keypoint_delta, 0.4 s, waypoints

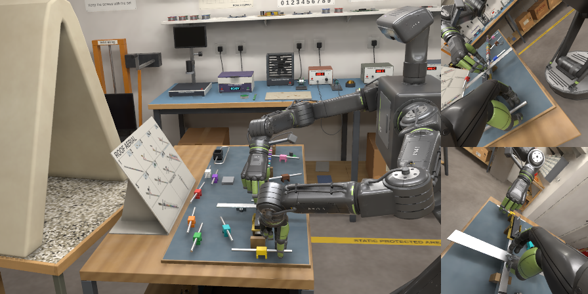R 95 600 1297, 3 100 -5, -31 -4 -95, 23, tips 15 28 124, 24 65 125, 7 66 125, -10 41 59, -22 40 53. L 124 648 1081, 0 100 0, -14 0 -99, 18, tips 15 -30 125, 24 -63 125, 6 -64 126, -10 -40 66, -22 -39 60. Base. Camera 683, -2 31 95, 100 5 0

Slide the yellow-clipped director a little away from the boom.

R501474500497500495500501504t500500501i500500500m500499501r500499505l501499505 L500499500501501505500501496t500499499i500500500m500500499r500500500l500500500 B500500500
